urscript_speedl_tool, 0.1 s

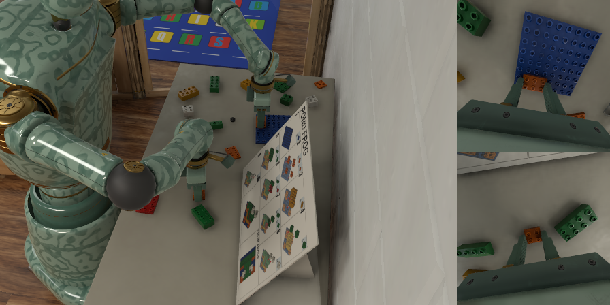R -83 1031 864, 0 100 0, 5 0 -100, 30. L 98 1026 1152, 1 100 -1, -4 -1 -100, 41. Base. Camera 1790, 0 71 70, 100 0 0

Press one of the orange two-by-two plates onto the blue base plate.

speedl(in_tool([0.000, 0.000, 0.000, 0.00, 0.00, 0.00]), a=5) # right
rq_move(185) # right
speedl(in_tool([0.001, 0.000, -0.049, 0.00, 0.00, 0.00]), a=5) # left
rq_move(184) # left
set_base([0.000, 0.000, 0.00])
